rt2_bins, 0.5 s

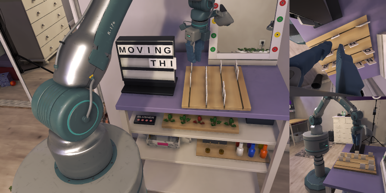R 660 -9 148, 2 7 -100, 97 -23 0, 18. Camera -179 -437 638, 60 54 -58, 61 -79 -11

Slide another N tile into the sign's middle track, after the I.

0 149 118 120 127 128 58 204
